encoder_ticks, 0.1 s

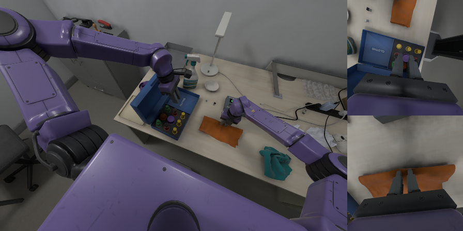R joints 71 35 86 88 48 90 29, 513 -136 29, 0 0 -100, 1 -100 0, 16. L joints 141 53 39 125 106 62 -56, 416 155 242, 1 -34 -94, -100 -5 0, 16. Torso joints 751. Base. Head 25 62. Camera 109 27 698, 43 20 -88, 42 -91 0
2855,2442,3029,3051,2594,3069,2377,16,3649,2655,2487,3467,3259,2758,1410,16,751,0,0,2048,2331,2753

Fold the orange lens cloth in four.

2838,2435,3028,3037,2587,3052,2381,16,3648,2655,2487,3467,3259,2758,1410,16,751,0,0,2048,2331,2753
